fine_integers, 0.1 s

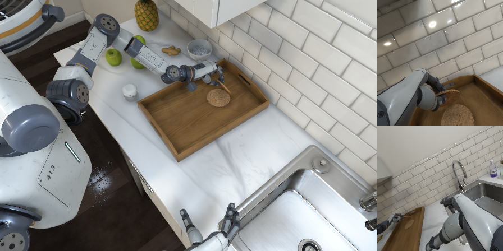R 453 -44 1180, -12 90 -42, 98 18 10, 96, tips 15 -12 123, 21 106 124, 4 106 125, -13 107 122, -28 104 102. L 464 522 1023, 57 15 -81, -58 -62 -52, 1, tips 15 -36 124, 23 -52 125, 6 -53 125, -10 -42 56, -22 -42 50. Camera 426 -228 1837, -6 54 -84, 99 12 0
45295,-4426,117977,-13200,-16951,-9585,9600,1492,-1201,12307,2112,10562,12425,394,10631,12533,-1256,10666,12163,-2815,10435,10224,46398,52184,102282,-24363,10921,-6754,146,1536,-3610,12395,2336,-5225,12512,618,-5287,12458,-1048,-4215,5598,-2197,-4190,5048

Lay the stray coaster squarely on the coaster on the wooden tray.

45291,-4426,117980,-13198,-16951,-9586,9600,1492,-1200,12307,2113,10562,12425,393,10631,12533,-1256,10666,12164,-2815,10434,10224,46393,52156,102298,-24349,10921,-6733,0,1536,-4710,11995,2218,-4509,12173,572,-4772,12190,-1070,-4237,5576,-2158,-4189,5040
